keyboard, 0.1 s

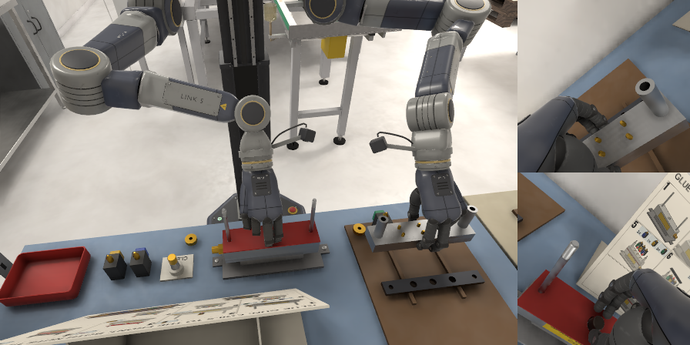R 0 536 391, 0 100 -2, 11 -2 -99, 21, tips 15 30 125, 23 65 125, 6 65 125, -10 40 66, -21 39 59. L 298 541 379, 0 100 -2, -11 2 99, 39, tips 14 -20 124, 24 -74 126, 6 -74 125, -11 -43 56, -22 -42 51. Base. Camera 1483, -3 69 72, 100 4 0

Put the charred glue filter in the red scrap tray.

R> x8 thumb 0 2 0 index 0 -2 0 middle 0 -2 0 L> x15
